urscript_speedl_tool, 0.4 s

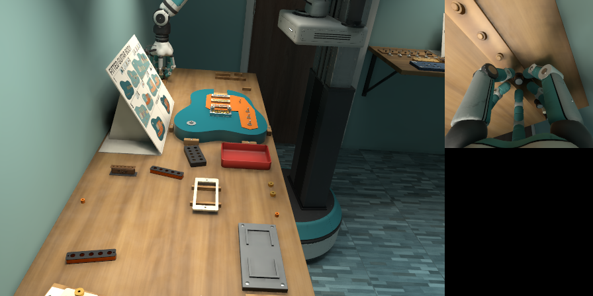R -237 565 1678, 0 100 0, -3 0 100, 34, tips 0 -25 147, 24 -8 147, 14 20 146, -15 20 147, -24 -7 146. Base. Camera 600, 4 49 87, 100 -7 0

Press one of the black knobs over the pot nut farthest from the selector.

speedl(in_tool([0.001, 0.000, 0.018, 0.00, 0.00, 0.00]), a=5)
rq_move(201)
set_thumb([0.000, 0.000, 0.000])
set_index([0.000, 0.000, 0.000])
set_middle([0.000, 0.000, 0.000])
set_ring([0.000, 0.000, 0.000])
set_little([0.000, 0.000, 0.000])
set_base([0.000, 0.000, 0.000])
